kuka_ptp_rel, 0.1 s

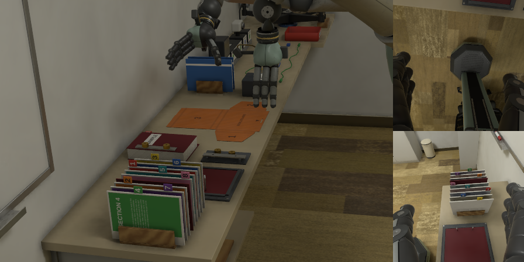R joints 86 17 -68 55 -63 31 137, 688 79 410, 1 88 -48, 100 -1 -1, 126, tips 0 -75 145, 23 74 147, 0 74 147, -23 74 147. L joints 136 39 -123 123 -70 29 -101, 444 196 357, 0 0 -100, 0 -100 0, 126, tips 0 76 145, 23 -74 147, 0 -74 147, -23 -74 147. Torso joints 797. Base. Camera 157 1902 956, 26 -89 -38, -96 -26 -6

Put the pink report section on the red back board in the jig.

R: PTP_REL {A1 0.03, A2 -0.16, A3 -0.07, A4 -0.14, A5 0.03, A6 -0.03, A7 0.00}
L: PTP_REL {A1 -1.79, A2 5.56, A3 -1.27, A4 -1.63, A5 2.33, A6 1.01, A7 -4.69}
L: SET_thumb({thumb_x 0.0, thumb_y -3.0, thumb_z 0.0})
L: SET_index({index_x 0.0, index_y 3.0, index_z 0.0})
L: SET_middle({middle_x 0.0, middle_y 3.0, middle_z 0.0})
L: SET_ring({ring_x 0.0, ring_y 3.0, ring_z 0.0})
